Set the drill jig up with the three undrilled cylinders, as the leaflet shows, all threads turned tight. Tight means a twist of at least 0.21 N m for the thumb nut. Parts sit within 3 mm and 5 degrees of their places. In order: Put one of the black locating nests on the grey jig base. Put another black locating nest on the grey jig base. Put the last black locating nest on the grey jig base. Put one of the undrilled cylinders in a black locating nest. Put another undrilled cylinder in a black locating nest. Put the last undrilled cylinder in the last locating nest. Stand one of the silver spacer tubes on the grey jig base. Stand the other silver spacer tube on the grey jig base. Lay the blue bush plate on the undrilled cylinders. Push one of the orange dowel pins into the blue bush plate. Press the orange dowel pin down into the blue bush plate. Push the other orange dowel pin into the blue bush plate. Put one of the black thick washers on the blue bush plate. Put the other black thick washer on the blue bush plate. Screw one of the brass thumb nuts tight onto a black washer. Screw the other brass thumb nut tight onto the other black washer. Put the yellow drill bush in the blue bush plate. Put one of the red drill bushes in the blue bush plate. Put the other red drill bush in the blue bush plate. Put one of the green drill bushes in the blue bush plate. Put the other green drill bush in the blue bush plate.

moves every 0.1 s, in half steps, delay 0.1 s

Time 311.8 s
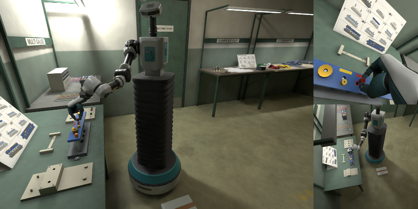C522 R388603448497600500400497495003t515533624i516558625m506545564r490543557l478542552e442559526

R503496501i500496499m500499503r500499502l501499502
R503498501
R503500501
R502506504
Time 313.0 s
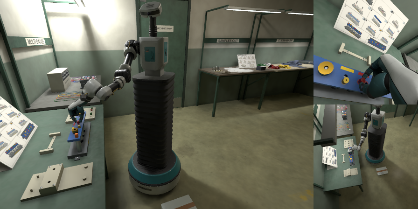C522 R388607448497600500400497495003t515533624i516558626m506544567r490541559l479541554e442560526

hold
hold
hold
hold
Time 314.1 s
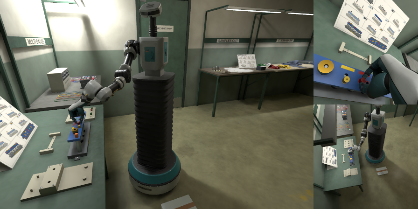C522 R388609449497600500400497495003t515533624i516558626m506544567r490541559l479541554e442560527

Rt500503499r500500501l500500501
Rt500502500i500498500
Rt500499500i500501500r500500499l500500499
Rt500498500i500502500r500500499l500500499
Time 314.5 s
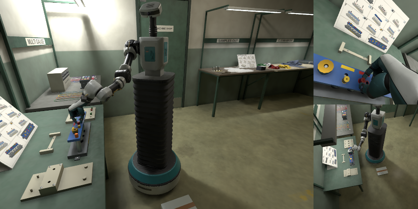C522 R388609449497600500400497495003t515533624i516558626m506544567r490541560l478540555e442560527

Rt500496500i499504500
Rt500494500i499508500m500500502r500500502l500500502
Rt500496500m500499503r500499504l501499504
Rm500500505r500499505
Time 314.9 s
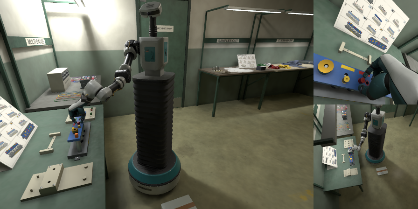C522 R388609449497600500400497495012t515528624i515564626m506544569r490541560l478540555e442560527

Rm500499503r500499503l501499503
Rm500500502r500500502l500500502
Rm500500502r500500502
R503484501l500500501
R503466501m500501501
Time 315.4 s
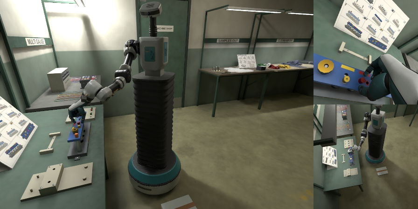C522 R388609449497600500400497495014t515527624i515568626m506543573r490540565l479539559e442560527

R500446513500502500500
R495438531
R490452561500502500500
R483476588500504500500
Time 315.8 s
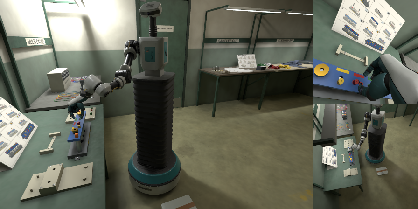C522 R388602450497600500400497495014t515527624i515568626m506544574r490540566l479539559e443562528

R479500608
R478510613502504499500
R479512611502504499500
R477514612502504499500
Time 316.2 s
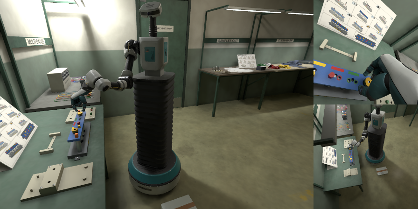C522 R384599470498600499400498497014t515527624i515568626m506544574r490540566l479539559e443576540

R479514611500504500500
R479512611500504500500
R479512611502506499500
R477512612502506499500
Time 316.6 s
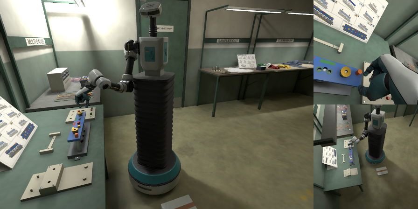C522 R379602489498600499400498500014t515527624i515568626m506544574r490540566l479539559e440587556

R478514609
R479512611500504500500
R479514611
R479514611501504497500
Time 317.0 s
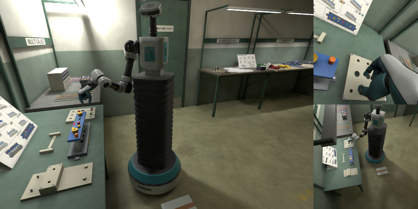C522 R374605513499600500400499503014t515527624i515568626m506544574r490540566l479539559e434594576

R478518609501504497500
R477524607502506499500
R482538591
R489554563500504500500
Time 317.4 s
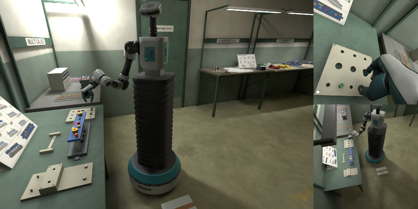C522 R369610535500600500400500506014t515527624i515568626m506544574r490540566l479539559e421592603

R495560536
R498556514
R502536499
R503516496
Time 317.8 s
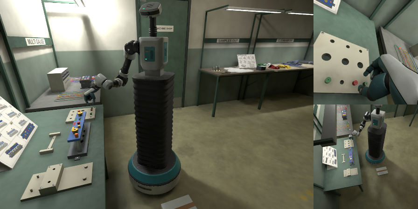C522 R367621545500600500400500508014t515527624i515568626m506544574r490540566l479539559e419588617

R501502497
hold
hold
hold
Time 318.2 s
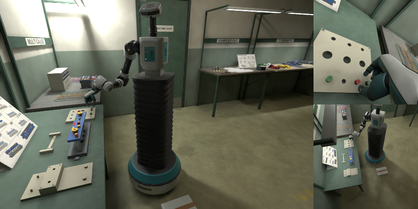C522 R367623544500600500400500508014t515527624i515568626m506544574r490540566l479539559e421589617

hold
R502498495
hold
hold
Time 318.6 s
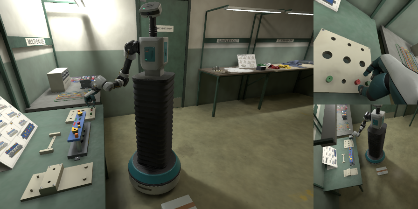C522 R367623544500600500400500508014t515527624i515568626m506544574r490540566l479539559e421589617

hold
R499508498
R499520498
R499528498
R502528499
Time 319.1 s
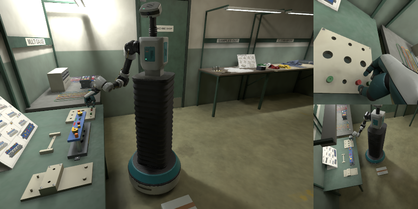C522 R367625544500600500400500508014t515527624i515568626m506544574r490540566l479539559e421589617

R502522499
R502516499
hold
hold
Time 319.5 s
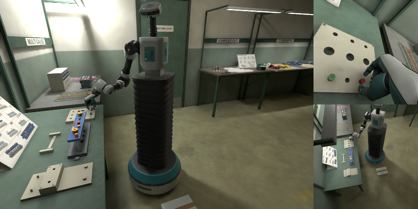C522 R367630544500600500400500508014t515527624i515568626m506544574r490540566l479539559e424590616

hold
Rt500505500i501493500
hold
Rt500505500i501493499
Rt500504500i500493499
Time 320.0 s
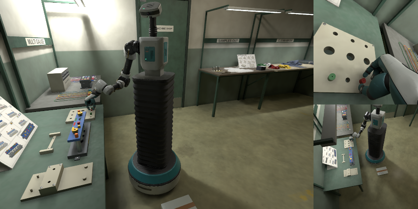C522 R367631544500600500400500508008t515530624i516562626m506544574r490540566l479539559e424590616

Rt500504500i500494500
Rt500500499i500499500
Rt501505498i501496498m500500499r500500499l500500499
Rt501509497i502493496m500500497r500500497l500500497
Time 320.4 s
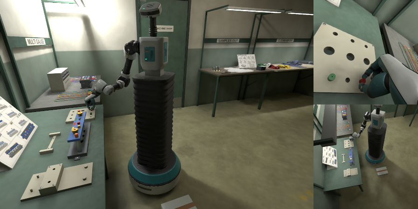C522 R367630544500600500400500508004t515532625i516558626m506544574r490540566l479539559e424590616

Ri501493497l501500497
Rm500500497r500500497
R502494499m500500497r500500497l501501498
R502476499m500500497l500500498
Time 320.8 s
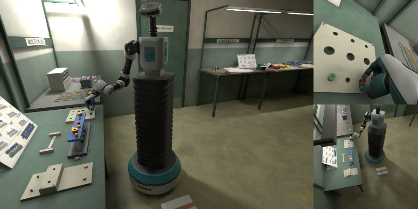C522 R367631544500600500400500508002t515533624i516558625m506544571r490540563l479539556e424590616

R503454492m500500497r500500497l500500498
R509440464500492500500m500500497l500500498
R515436435500482500500m500500497r500501497l500501498
R521442407500476500500
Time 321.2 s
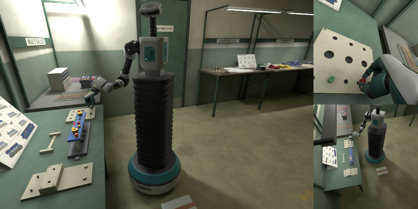C522 R367624542500600500400500506002t515533624i516558625m507544567r491540560l479540554e422590614

R525448392501474502500t500507498m500500497l500501498
R526452385501474502500r499501498
R526452385501472502500
R527452387498472501500
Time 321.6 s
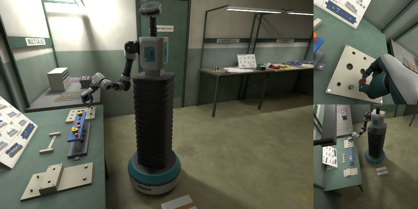C522 R371613522499600500401499489003t515533624i516558625m507544564r490541557l479541551e429595593

R527450387498472501500m500501499r500502499l500501500
R526452389498474501500
R526450389498474501500
R527450387498472501500
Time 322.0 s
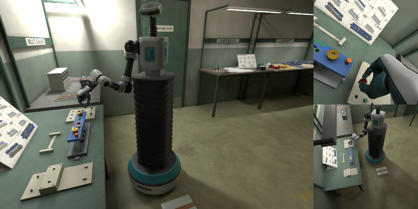C522 R376604500499600500404499471003t515533624i516558625m507545563r490543556l478542551e435592570

R528450388498472501500
R528452388498474501500
R527454391498474501500
R527460387499472503500
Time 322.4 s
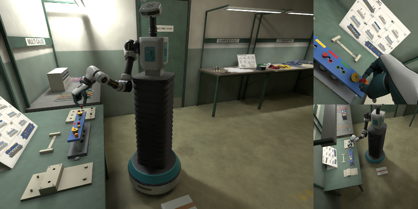C522 R381595478499600499411498454003t515533624i516558625m507545563r490543556l478542551e438584551

R527474391499474503500
R523514415498478501500
R515552444498482501500
R506568477498488501500
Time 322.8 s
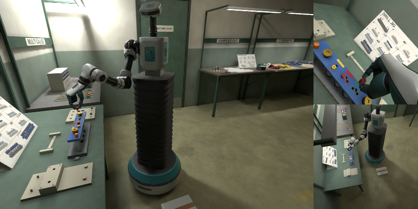C522 R386591456498600499421498439003t515533624i516558625m507545563r490543556l478542551e440574538

R505556496
R502532504
hold
R503500501
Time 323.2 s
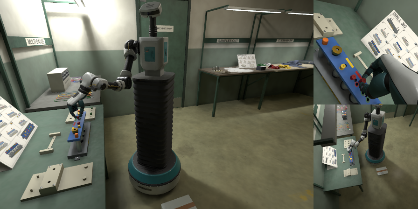C522 R386603453498600498424497435003t515533624i516558625m507545563r490543556l478542551e440575540

hold
hold
hold
hold
R503494505
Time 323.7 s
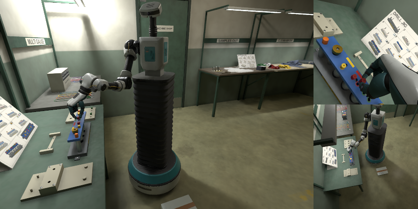C522 R386603453498600498424497435003t515533624i516558625m507545563r490543556l478542551e440575540

hold
hold
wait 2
R503502501
R503506501
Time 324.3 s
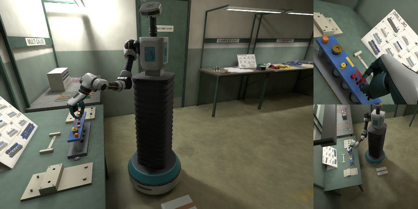C522 R386603454498600498424497435003t515533624i516558625m507545563r490543556l478542551e440576540

R504508503
R504506503
R504508503
R503508501
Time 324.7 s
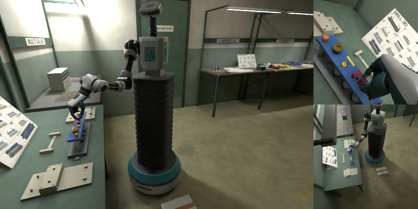C522 R386605454498600498424497435003t515533624i516558625m507545563r490543556l478542551e440576541

R503508501
R503508501
R503510501
R501508502
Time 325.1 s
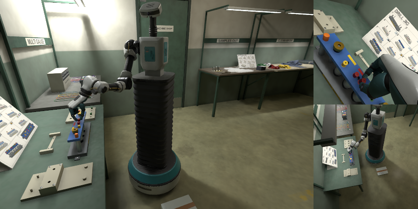C522 R386607454498600498424497435003t515533624i516558625m507545563r490543556l478542551e440577541

R501504502
hold
hold
hold
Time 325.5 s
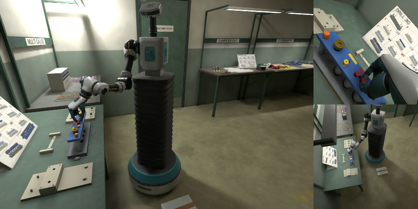C522 R386609454498600498424497435003t515533624i516558625m507545563r490543556l478542551e440577541

hold
Rt500504499i500496499
Rt500501500i500499500
Rt500498500i500502500
Rt500496500i500504500
Rt500496500i500504500
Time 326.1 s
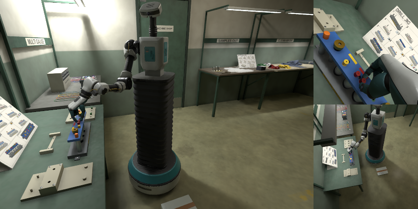C522 R386609454498600498424497435005t515532624i516559625m507545563r490543556l478542551e440577541

Ri499504500m500500502r500499501l500499501
Rt500498500i499504500r500499502l500500503
Rm500499507r500498506l500499504
R503488501t500498500i500502500m500497506r500499504
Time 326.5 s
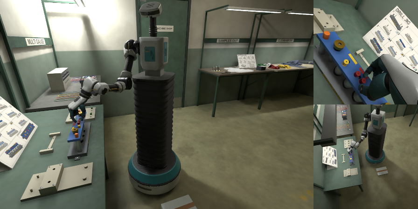C522 R386609454498600498424497435011t515529624i515564625m507545564r490542557l478541552e440577541

R503470501m499499506r500499506l501498505
R503450510m499500505r500499505l501498503
R498438528r500499503l501499503
R493448555502500499500r500500502
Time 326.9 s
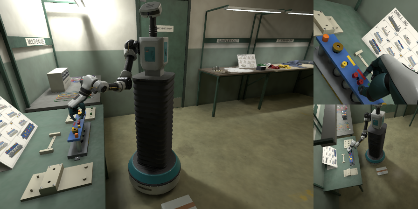C522 R386604454498600498424497435013t515527624i515567625m506543572r490540564l478539558e440576541

R486470585
R482494605l500500501
R482506613
R482510613502500499500
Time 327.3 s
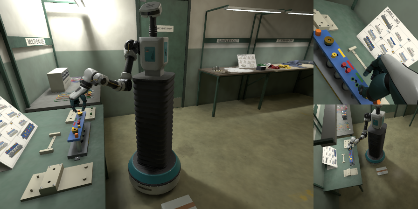C522 R384598466498600498424497435013t515527624i515567625m506543574r490540566l479539559e439583549

R483512611m500500501
R481512612
R481512612
R480512614501500497500
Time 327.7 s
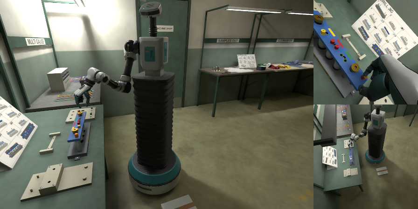C522 R380601488498600499424498435013t515527624i515567625m506543574r490540566l479539560e433591568

R480516614
R481522612
R482534605502500499500
R489550586
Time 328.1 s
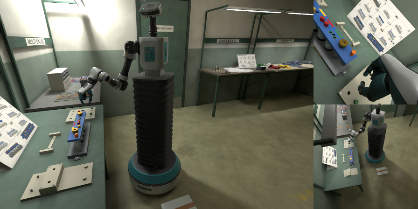C522 R376604510499600499424499435013t515527624i515567625m506543574r490540566l479539560e420592597

R494568552
R500574522
R502566504
R501544497
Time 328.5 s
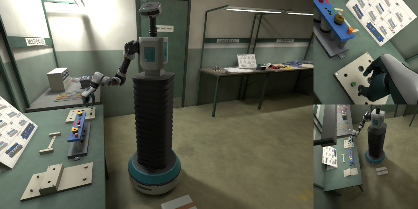C522 R373617525500600499424500435013t515527624i515567625m506543574r490540566l479539560e415587617

R501522497
hold
hold
hold
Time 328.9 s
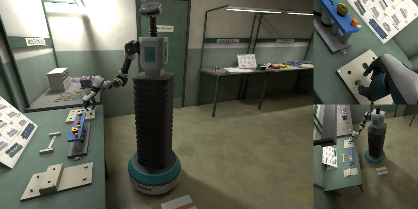C522 R373623525500600500424500435013t515527624i515567625m506543574r490540566l479539560e418588617

hold
hold
hold
R502498495
hold
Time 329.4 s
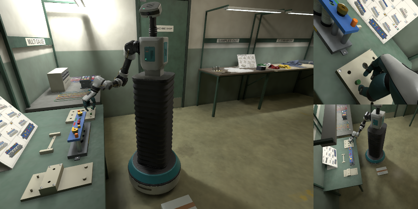C522 R373623525500600500424499435013t515527624i515567625m506543574r490540566l479539560e418588617

hold
hold
R500510500
R498522501
R498530501
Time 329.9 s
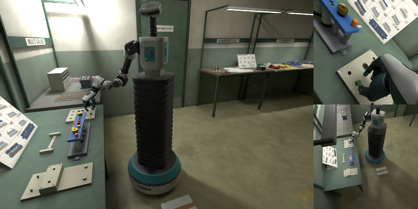C522 R373624525500600499424499435013t515527624i515567625m506543574r490540566l479539560e419589616

R500526500
R502520499
R502516499
hold
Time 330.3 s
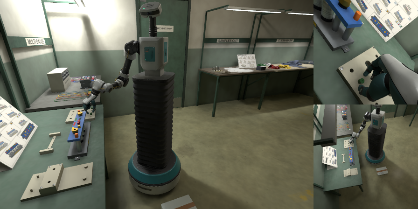C522 R373629525500600500424500435013t515527624i515567625m506543574r490540566l479539560e421590616

hold
hold
Rt500503500i500496500
hold
Rt500503500i500496500
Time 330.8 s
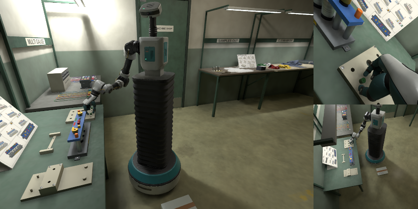C522 R373631525500600500424499435012t515527624i515566625m506543574r490540566l479539560e422590616

Rt500503500i500496500
Ri500496500
Rt500503500i500496500
Rt500503500i500496500
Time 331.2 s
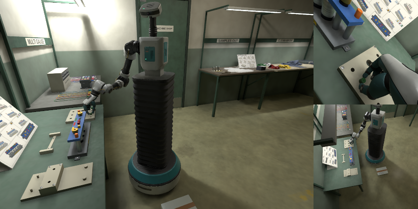C522 R373631525500600500424499435006t515531624i516561625m506543574r490540566l479539560e422590616

Ri500495500
Rt500501500i500497499
Rt501506498i501494497m500500497r500500498l500500498
Rt501508498i501493497r500500497l501500497
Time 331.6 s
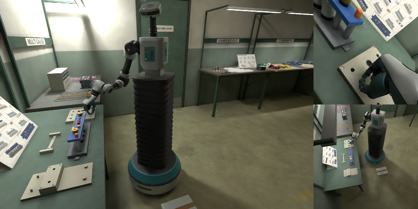C522 R373631525500600500424499435004t515532624i516558626m506543574r490540566l479539560e422590616

Rt501509498i501493498m500500497r500500497
R504494498m500500497r500500497l501501497
R504476498i501492498m500500497r500500497
R503454496500502500500m500500497r500500497l500500498
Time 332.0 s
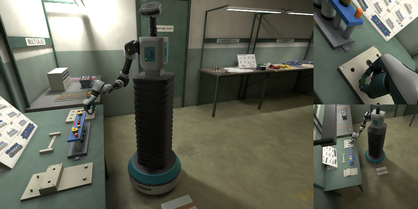C522 R373631525500600500424500435002t515533624i516558625m506544571r490540563l479539556e422590616

R503426487500508500500m500500497r500500497l500500498
R506412475500516500500
R510414444501524502500m500500497r500501497l500501498
R516428414501532502500
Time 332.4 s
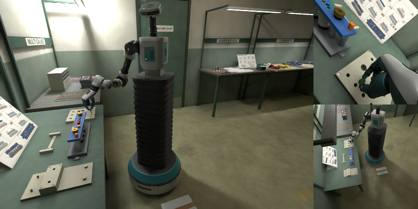C522 R373621524500600499422499438002t515533624i516557626m506544567r490540559l479540554e419589612

R521442392500536500500m500500497l500501498
R522450387503536501500r499501499
R522454387503536501500
R522454387501536502500m500501499r499501499l500501499
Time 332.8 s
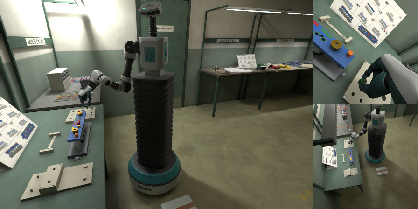C522 R376607508499600499410499456003t515533624i516557626m506544564r490541557l478541552e432594579

R522456391499536503500
R523454388499536503500
R523458388499536503500
R522466391498536501500
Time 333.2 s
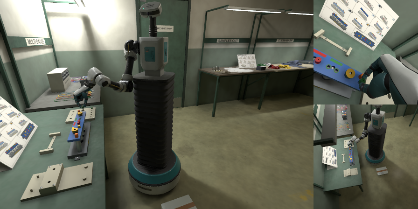C522 R380599485498600501402499479003t515533624i516557626m506545563r490542556l478542551e441584550

R521494407498532501500
R516524428498528501500
R510546462498518501500
R505544487498508501500
